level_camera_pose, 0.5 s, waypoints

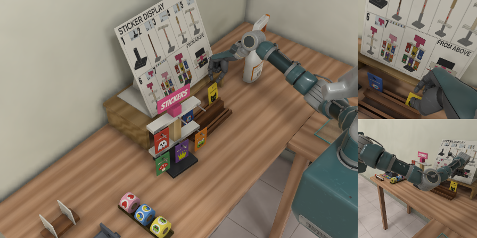R 136 1022 1212, -21 93 -29, -77 3 63, 3, tips 15 34 124, 16 60 125, 6 43 74, -10 40 66, -21 40 60. Base. Camera 1209, 0 72 70, 100 1 0
R534756553479593471423503563003t500500500i500500500m500500500r500500500l500500500 B500500500

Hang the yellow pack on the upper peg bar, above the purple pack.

R536763563479594473424502565003i499499500m500500499
